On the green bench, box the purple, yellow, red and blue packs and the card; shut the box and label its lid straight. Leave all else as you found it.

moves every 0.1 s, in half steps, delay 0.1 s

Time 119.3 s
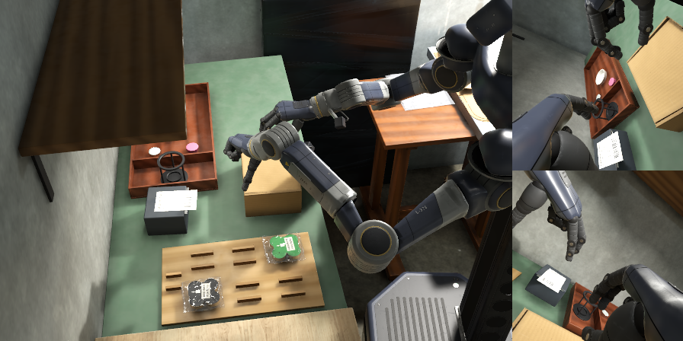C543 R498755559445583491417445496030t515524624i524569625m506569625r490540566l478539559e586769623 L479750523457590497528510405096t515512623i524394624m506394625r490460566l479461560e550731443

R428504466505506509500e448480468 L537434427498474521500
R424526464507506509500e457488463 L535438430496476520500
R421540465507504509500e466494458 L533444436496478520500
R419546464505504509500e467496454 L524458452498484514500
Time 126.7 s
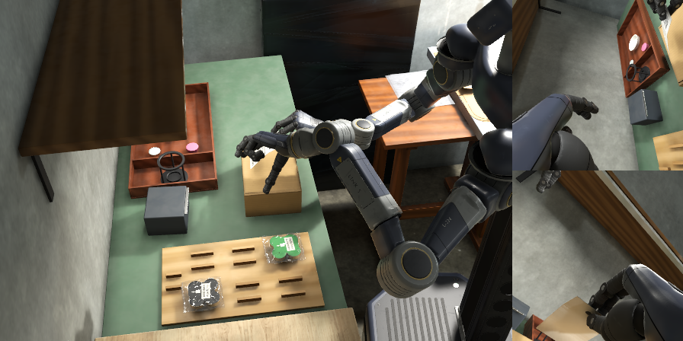C543 R502763566412547502453412496000t515541624i523552625m505552625r489542556l478542551e611779624 L489731501440578482548517414096t515512623i524394624m506394625r490460566l479461560e562725424

hold
hold
hold
R504504502502498501500 L502510512502504494500
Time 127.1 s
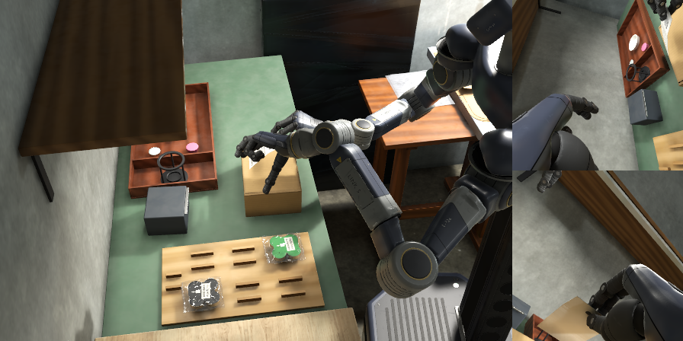C543 R502763566412547502453412496000t515541624i523552625m505552625r489542556l478542551e611779624 L489731501440578482548517414096t515512623i524394624m506394625r490460566l479461560e562725424

R504512502504496502500 L501526524503510488500
R504522502504494500500 L497542538505516483500
R506530502504494500500 L495552550506520476500
R508532501503496497500 L497556555506522474500e475520535
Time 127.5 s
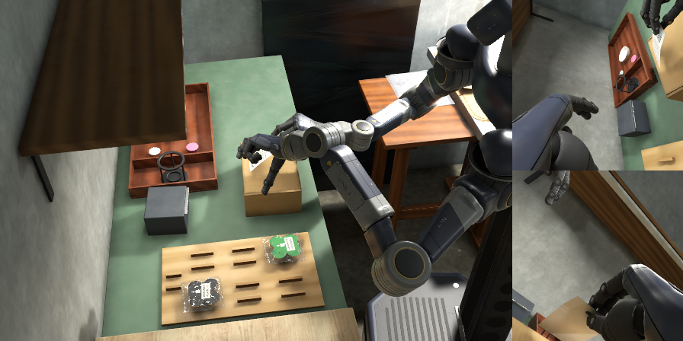C543 R502766566412547500453412492000t515541624i523552625m505552625r489542556l478542551e613778625 L488738508447584489542515411096t515512623i524394624m506394625r490460566l479461560e560727426

R510532502501498492500 L497558555506524474500e477520536
R513530501503500488500 L496558552506524474500
R515528500504500486500 L495558554508522475500
R515526500502500486500 L497558555508522475500
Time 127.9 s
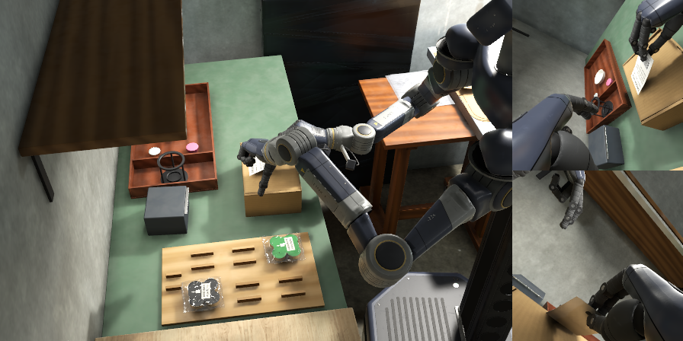C543 R504774566415552500448415490000t515541624i523552625m505552625r489542556l478542551e615778626 L487751520464593501529512405096t515512623i524394624m506394625r490460566l479461560e555732435

R514524502502502486500 L497558555506522474500
R510518502501502487500 L495558554506522474500
R507510499501500492500 L495558554506522476500
R504504500 L498556551506518481500
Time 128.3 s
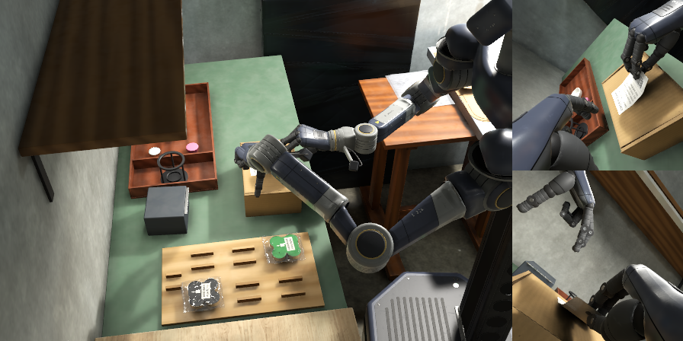C543 R506779567420560501440421489000t515541624i523552625m505552625r489542556l478542551e616776628 L487765533484598510515513402096t515512623i524394624m506394625r490460566l479461560e549738448

L502552546504512486500e489512552
L508548542e494512536
L510544539e499518528
L509540530e502518522
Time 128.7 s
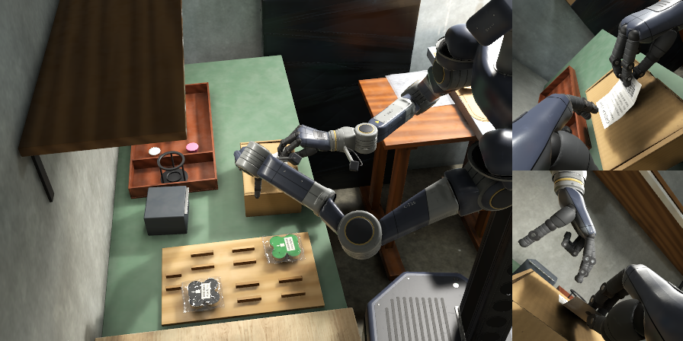C543 R507779567421561501439421489000t515541624i523552625m505552625r489542556l478542551e615776629 L487776544494599513508513401096t515512623i524394624m506394625r490460566l479461560e546741459

L507536520e502516516
R503500499 L504532510502500501500e504516510
L504530502
L501520498
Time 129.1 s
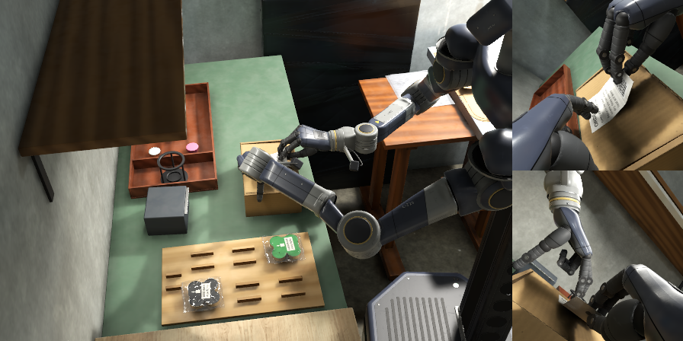C543 R507779567421561501439421489000t515541624i523552625m505552625r489542556l478542551e615776628 L488784548494599513508514401096t515512623i524394624m506394625r490460566l479461560e547745463

L503514497
Rt501514495i499492497m500495498r500501500 L503514497
hold
hold
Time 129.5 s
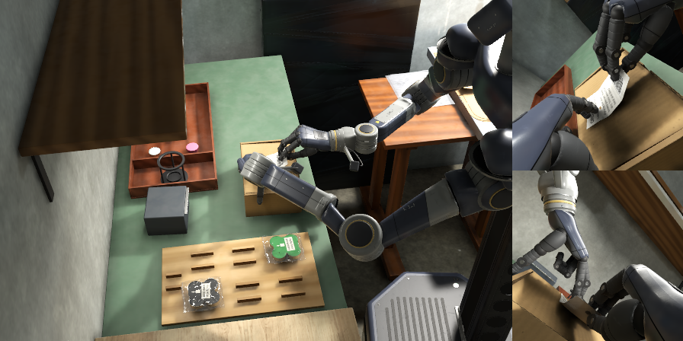C543 R507779567421561502439421489000t515541624i524552626m505552625r490543556l478542551e616776628 L488786547493599516508516402096t515512623i524394624m506392624r490460566l479461560e548747462

L503510499494500498500m500502501
hold
R501500498 Lm499503502
hold
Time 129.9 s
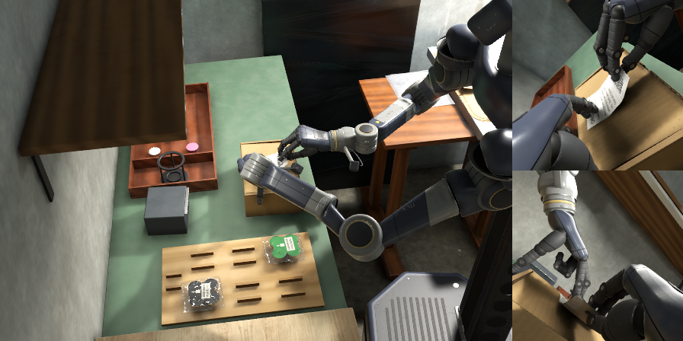C543 R507779567421561502439421489000t515541624i524552626m506552625r490543556l478542551e615776628 L488786547493598516508516402096t515512623i524394624m507392624r490460566l479461560e548747462

R501498498 Lm499503502
Lm500503502
R501500498 Lm500504502
R501500498
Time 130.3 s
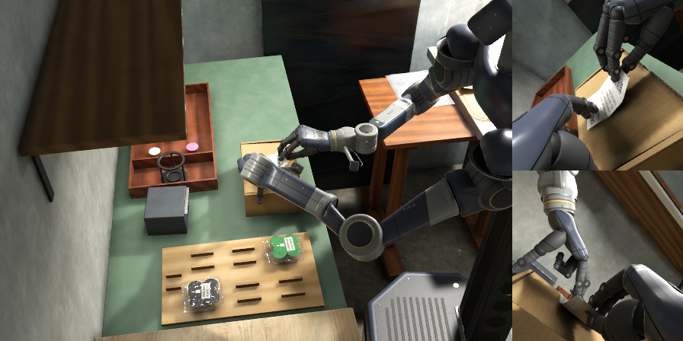C543 R507779567421561502439421489000t515541624i524552626m506552625r490543556l478542551e615776628 L488786548493598516508516402096t515512623i524394624m506393625r490460566l479461560e548747462

R499498497t500507498i499496499m500498499
R497496497t501500500i500500501m500499500
R496494498t500499500i500502500m500502500
R496492498t501498500i500503499m500503500
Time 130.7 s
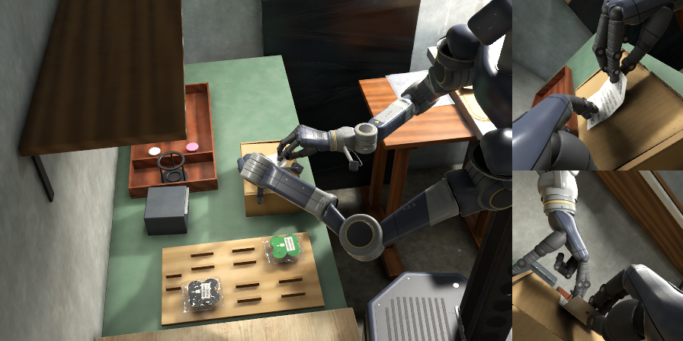C543 R506779566421561502439421489000t514540625i525553626m506552626r490543556l478542551e615776628 L488786548493598516508517402096t515512623i524394624m506393625r490460566l479461560e548747462

R498492499t501497500i501507501m500504500
Rt501492500i500508500m500508500r500499502l500499501
R504498500t501486499i499510499m500512500r500500504l500500503 Lm499504501
R508500501t502487499r500499504l501498505
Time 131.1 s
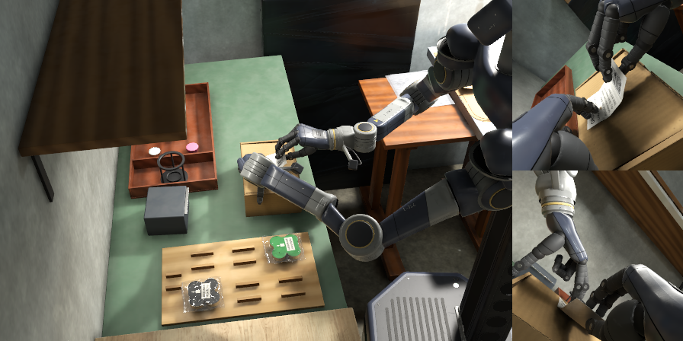C543 R506778566421561501439421489011t514534625i525560626m506559625r490542557l478541552e614776628 L488786548493598516508517402096t515512623i524394624m506393625r490460566l479461560e548747462

R509500499t502490499r501497504l501499503 Lm499505501
R512496498m501501500r500497504l501498503
R512498503t499502500r500499505l501499503
R510500502t499505501
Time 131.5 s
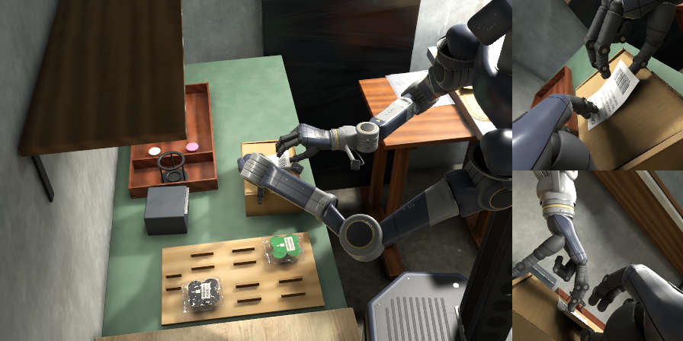C543 R508777566421561501440421489029t516522624i524566625m506566626r490540563l479539557e615776628 L488786548493598516508517402096t515512623i524394624m506393625r490460566l479461560e548747462

R511500500l500500502 Lm500506501
R513500501
R516500502 Lm500506502
R521498502
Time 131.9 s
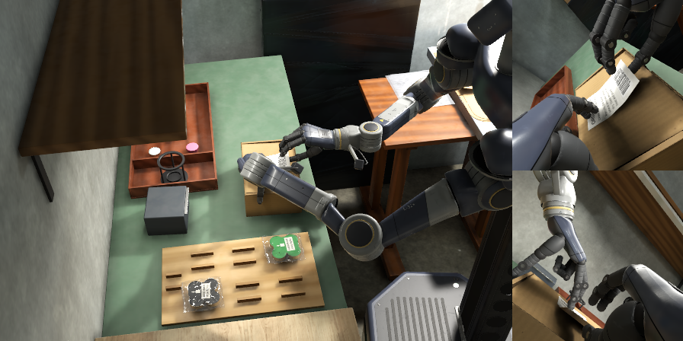C543 R510778567421561501439421489024t515527625i524566625m507566625r490540566l478539559e617775629 L488786548493598516508516402096t515512623i524394624m506393624r490460566l479461560e548747463

R525500502
R532500502
R528500501 Lm499507502
R514500502
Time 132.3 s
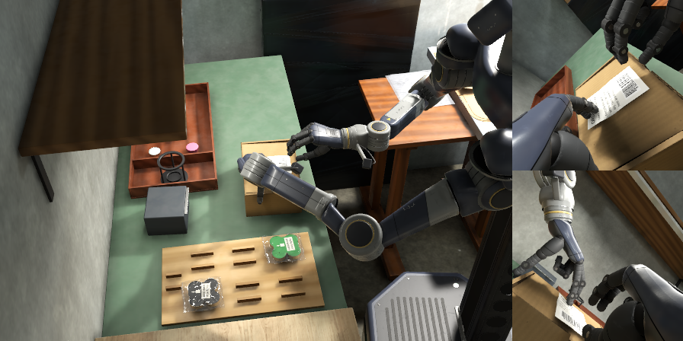C543 R516778567421561501440421489024t515527625i524566625m507566625r490540566l478539559e621774631 L488786548493598516508517402096t515512623i524394624m506393625r490460566l479461560e548747463

hold
Lm500507502
hold
hold
R509488499t500496500i500504501m500504500 L503496497
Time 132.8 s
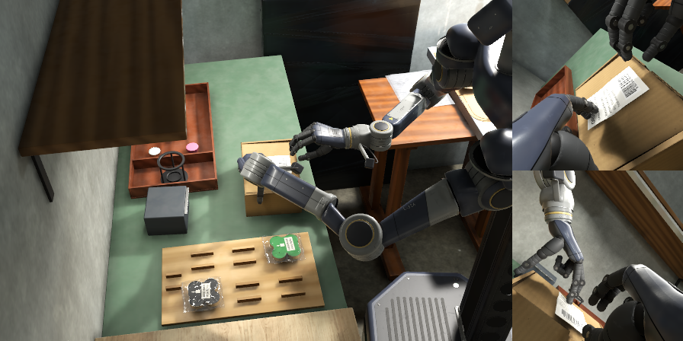C543 R517778567421561501439421489024t515527625i524566625m507566625r490540566l478539559e622773632 L488786548493598516508517402096t515512623i524394624m506393625r490460566l479461560e548747463

R514472504t500488500i500513501m500513500 L510480498494502498500
R514452514500494500500t500480500i500520500m500520500 L530476500m500506501
R507438529500488500500t500476500i500524500m500524500 L550482504m500498499
R493436547500482500500t500474499i500525499m500525500 L549498503m500495498e508508475
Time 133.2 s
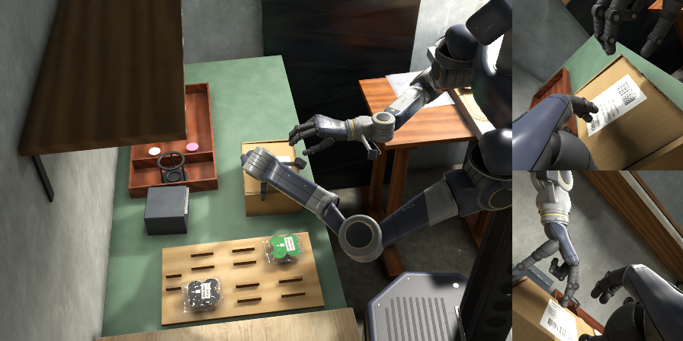C543 R519768571421561498440421486065t515507625i524587626m507587626r490540566l478539559e623767638 L494782548494599514507514401096t515512623i524394624m506399627r490460566l479461560e548747459

R474438563500476500500t500481498i500518499m500519500 L532512500m500495499e507506483
R462440571500472500500i500509498 L515520500
R459442574500472500500 L504522500500500500500
R461444573499472502500 L501516498
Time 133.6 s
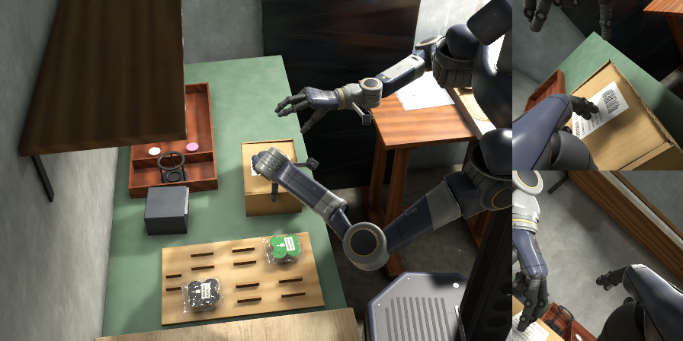C543 R512757583423561485443422476096t515489623i524604625m507606626r490540566l478539559e625750649 L498785548494599514508514401096t515512623i524394624m506394626r490460566l479461560e550748457

R464448565499474502500 L503508497
R473462549500480500500m500500499 L505494498
R482476532500486500500 L513482499
R494486515 L534480501
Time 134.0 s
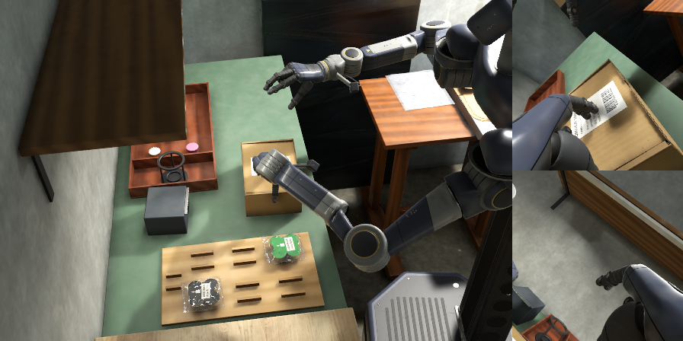C543 R505747595426561472447422467096t515488623i524603625m507606625r490540566l478539559e626738653 L499785548494599514508514401096t515512623i524394624m506394625r490460566l479461560e550749457

R502494501 L551488502
L545502501
L524514499
L510518498
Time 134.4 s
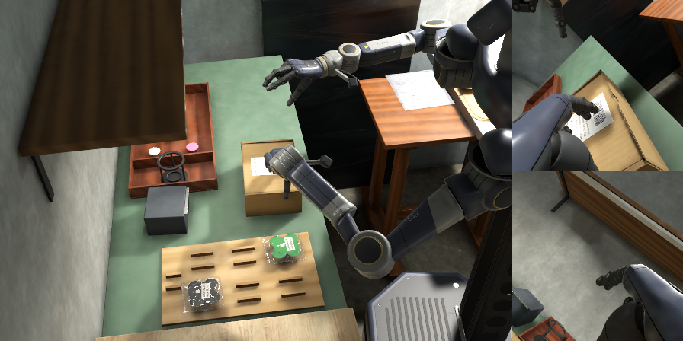C543 R505746597427561470448421466096t515488623i524603625m507606625r490540566l478539559e626738653 L507784549494599514508514401096t515512623i524394624m506394626r490460566l479461560e552750453

L503518497
L503512499
hold
L503498499e494490500
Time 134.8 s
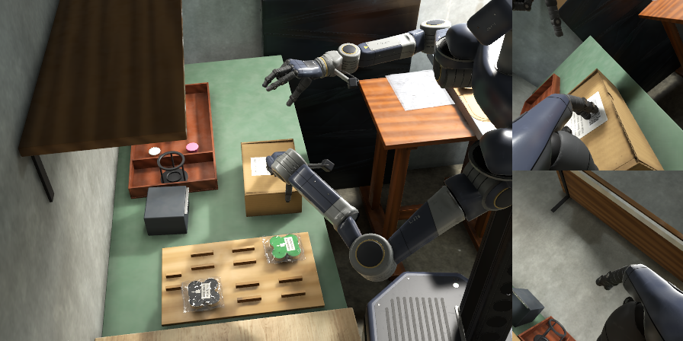C543 R505746596427561470448421466096t515488623i524603625m507606625r490540566l478539559e626738653 L508786549493599515508515401096t515512623i524394624m506394625r490460566l479461560e553752453

L501484498m501500500
L501458498
L502438494499500502500
L506434481499500508500
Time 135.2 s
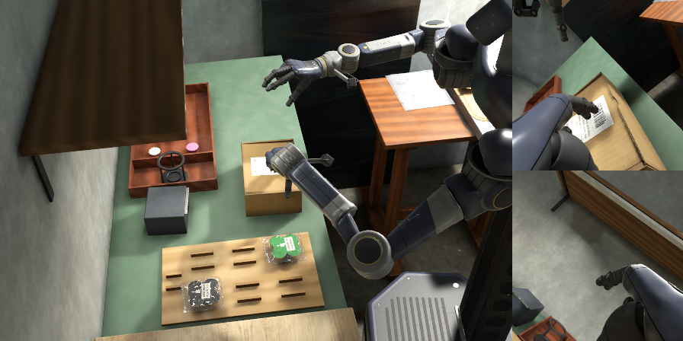C543 R505747597427561470448421466096t515488623i524603625m507606625r490540566l478539559e626738653 L508780549494599514508514401096t515512623i524394624m506394625r490460566l479461560e552750452

L507436462499498513500e503472462
L509444441500496522500e518480440
L511452422501494529500
L512456414500494532500
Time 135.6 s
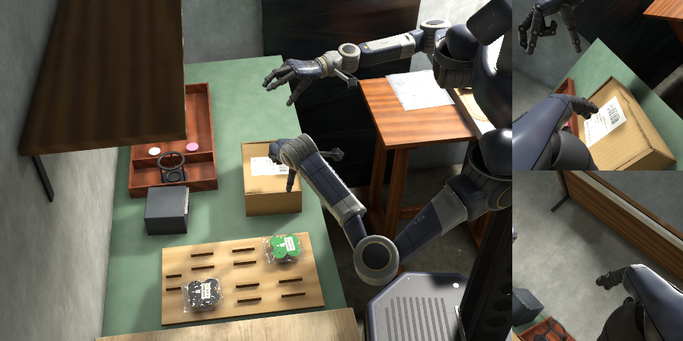C543 R505746597427561470448421466096t515488623i524603625m507606625r490540566l478539559e626738653 L508768539480597513508515401096t515512623i524394624m507393625r490460566l479461560e553744444

L515458413499496534500
L515458413499496534500e560504429
L513458412500494532500e564504434
L511460416498496530500
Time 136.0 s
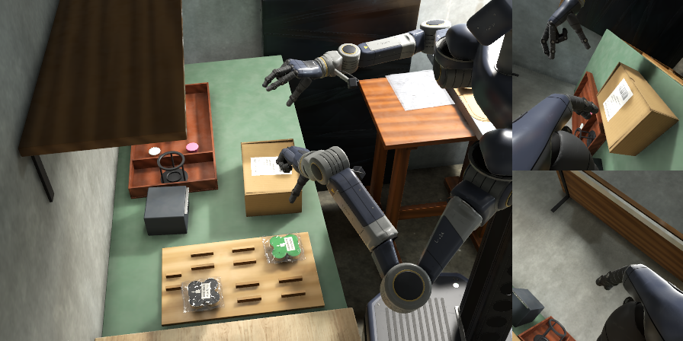C543 R505746596427561470448421466096t515488623i524603625m507606625r490540566l478539559e626738653 L510758520455589511508517402096t515512623i524394624m507393625r490460566l479461560e565746428

L511464422499496528500
L509472441499496523500
L507482462498498514500
L503492482
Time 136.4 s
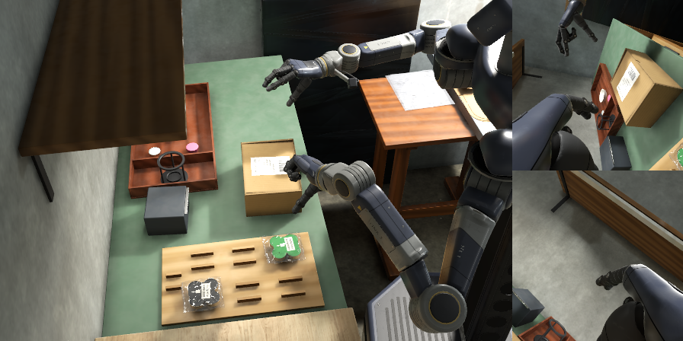C543 R505746596427561470448421466096t515488623i524603625m507606625r490540566l478539559e626738653 L512751505439578509507518402096t515512623i524394624m507393625r490460566l479461560e579749418

L502498496499500502500
hold
hold
L503498499
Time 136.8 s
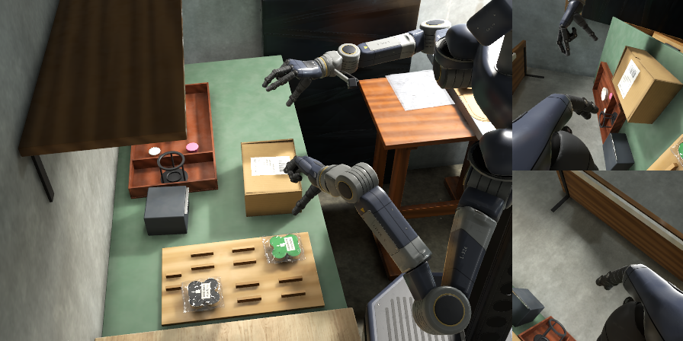C543 R505747596427561471448421466096t515488623i524603625m507606625r490540566l478539559e626738653 L511750504438578509507517402096t515512623i524394624m507393625r490460566l479461560e581749417

hold
hold
hold
hold
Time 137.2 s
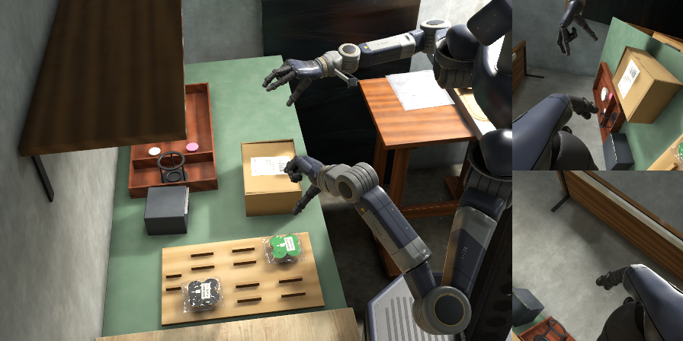C543 R505746596427561471448421466096t515488623i524603625m507606625r490540566l478539559e626738653 L512750504438578509507517402096t515512623i524394624m507393625r490460566l479461560e581749417

hold
hold
hold
hold
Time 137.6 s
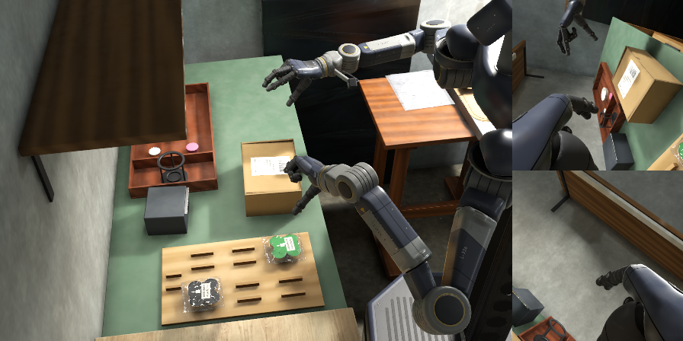C543 R505746596427561471448421466096t515488623i524603625m507606625r490540566l478539559e626738653 L511750504438578509507517402096t515512623i524394624m507393625r490460566l479461560e581749417

done
